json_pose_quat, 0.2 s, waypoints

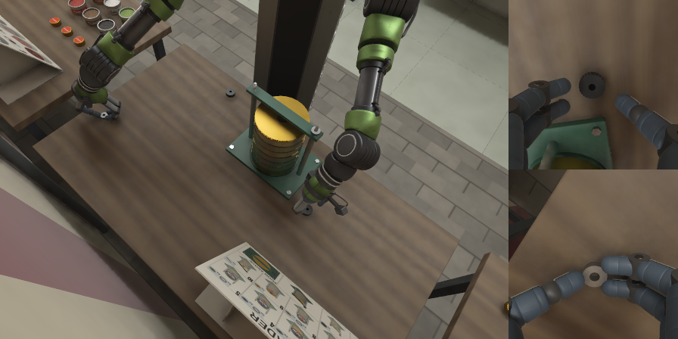R 363 -477 0, 0 -1 -100, -42 91 -1, 14, tips 0 -16 129, 12 15 131, -12 14 131. L 429 219 53, 0 0 -100, 82 -58 0, 44, tips 0 31 145, 12 -30 146, -12 -30 146. Base. Camera 788 147 851, -45 -12 -89, -35 93 6
{"right": {"position": [0.363, -0.477, 0.000], "rotation": [0.001, -0.216, 0.976, -0.004], "gripper": 0.014, "thumb": [0.000, -0.016, 0.129], "index": [0.012, 0.015, 0.131], "middle": [-0.012, 0.014, 0.131]}, "left": {"position": [0.429, 0.219, 0.053], "rotation": [0.001, -0.888, -0.459, -0.001], "gripper": 0.044, "thumb": [0.000, 0.031, 0.145], "index": [0.012, -0.030, 0.146], "middle": [-0.012, -0.030, 0.146]}, "base": [0.000, 0.000, 0.000]}

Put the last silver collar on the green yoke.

{"right": {"position": [0.362, -0.475, -0.001], "rotation": [0.000, -0.216, 0.976, -0.002], "gripper": 0.012, "thumb": [0.000, -0.015, 0.129], "index": [0.012, 0.013, 0.130]}, "left": {"position": [0.429, 0.219, 0.054], "gripper": 0.043, "middle": [-0.012, -0.030, 0.147]}}
